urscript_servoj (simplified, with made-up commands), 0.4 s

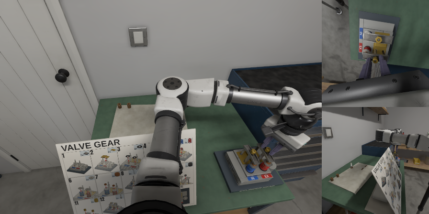R joints 9 93 87 103 -94 -92 137, 489 -438 158, 0 0 -100, 93 36 0, 22. Torso joints 682. Base. Camera 251 -11 657, 71 -10 -70, -13 -99 0
servoj([0.1560, 1.6291, 1.5170, 1.7935, -1.6374, -1.6097, 2.3886])
rq_move(204)
set_torso([0.682])
set_base([0.000, 0.000, 0.0000])

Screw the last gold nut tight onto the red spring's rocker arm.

servoj([0.1560, 1.6375, 1.5355, 1.7938, -1.6419, -1.5906, 1.5974])
set_torso([0.686])
